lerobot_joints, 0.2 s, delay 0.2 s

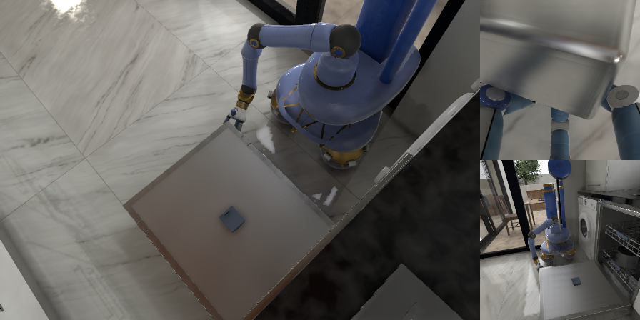R joints 70 103 6 76 88 57 -60, 423 -246 72, 83 31 -45, 10 -89 -44, 13, tips 0 -14 146, 12 7 146, -13 7 146. Torso joints 61. Camera 879 436 1574, -25 -34 -91, -74 67 -5
{"j1.pos": 70.2, "j2.pos": 103.5, "j3.pos": 5.8, "j4.pos": 76.2, "j5.pos": 87.5, "j6.pos": 57.4, "j7.pos": -59.9, "grip.pos": 9, "thumb_x.pos": 0.0, "thumb_y.pos": -14.3, "thumb_z.pos": 146.5, "index_x.pos": 12.2, "index_y.pos": 7.2, "index_z.pos": 146.2, "middle_x.pos": -12.5, "middle_y.pos": 7.3, "middle_z.pos": 146.2, "t1.pos": 61.1}

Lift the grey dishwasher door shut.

{"j1.pos": 70.3, "j2.pos": 93.0, "j3.pos": 6.1, "j4.pos": 85.8, "j5.pos": 82.7, "j6.pos": 57.7, "j7.pos": -58.2, "grip.pos": 10, "thumb_x.pos": 0.0, "thumb_y.pos": -14.6, "thumb_z.pos": 146.0, "index_x.pos": 12.5, "index_y.pos": 7.3, "index_z.pos": 146.4, "middle_x.pos": -12.8, "middle_y.pos": 7.4, "middle_z.pos": 146.4, "t1.pos": 61.7}
